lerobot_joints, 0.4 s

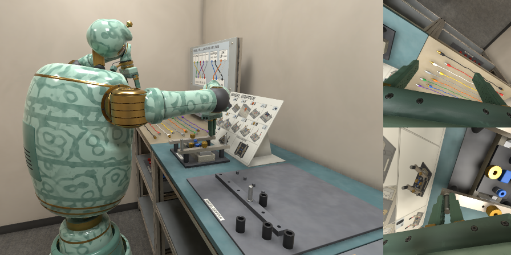R joints 102 12 -88 65 -128 113 96, 600 -66 84, 0 -1 -100, -99 -17 0, 11. L joints 155 70 -107 128 157 -123 101, 379 299 273, 21 0 -98, -1 100 0, 110. Torso joints 253. Base. Camera -215 -864 388, 63 74 -24, 76 -65 0
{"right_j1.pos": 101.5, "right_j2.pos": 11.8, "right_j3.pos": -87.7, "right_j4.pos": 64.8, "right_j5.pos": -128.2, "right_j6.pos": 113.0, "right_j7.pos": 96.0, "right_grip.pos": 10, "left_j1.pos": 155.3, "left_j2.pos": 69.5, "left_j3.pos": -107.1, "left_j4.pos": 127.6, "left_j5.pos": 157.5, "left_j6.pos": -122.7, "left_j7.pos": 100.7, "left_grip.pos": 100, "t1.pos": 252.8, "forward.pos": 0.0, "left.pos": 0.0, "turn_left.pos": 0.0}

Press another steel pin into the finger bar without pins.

{"right_j1.pos": 101.6, "right_j2.pos": 11.7, "right_j3.pos": -87.7, "right_j4.pos": 64.6, "right_j5.pos": -128.2, "right_j6.pos": 113.1, "right_j7.pos": 95.9, "right_grip.pos": 23, "left_j1.pos": 155.2, "left_j2.pos": 69.5, "left_j3.pos": -107.1, "left_j4.pos": 127.6, "left_j5.pos": 157.4, "left_j6.pos": -122.6, "left_j7.pos": 100.6, "left_grip.pos": 100, "t1.pos": 253.0, "forward.pos": 0.0, "left.pos": 0.0, "turn_left.pos": 0.0}
